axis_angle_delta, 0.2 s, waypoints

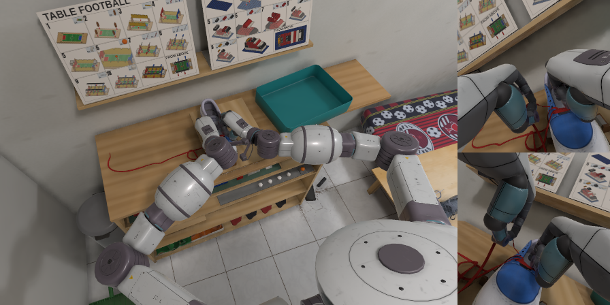R 880 31 873, 56 34 -75, 75 17 64, 0, tips 30 55 100, 26 60 154, 9 55 93. L 853 102 897, 43 -1 -90, -89 -16 -42, 0, tips 24 -49 133, 28 -64 136, 9 -56 78. Base. Camera 176 271 1826, 51 -20 -84, -37 -93 0

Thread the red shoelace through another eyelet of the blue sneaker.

right position: 0.1 0.0 -0.1; rotation: 0.19 -0.98 0.00 0.1; thumb: 0.1 0.0 0.0; index: 0.0 -0.1 0.0; middle: 0.0 0.0 0.0
left position: 0.1 -0.1 -0.2; gripper: 0.0; thumb: 0.1 -1.0 -0.5; index: 0.2 1.0 -0.6; middle: 0.0 0.0 0.0
base: 0.0 0.0 0.0
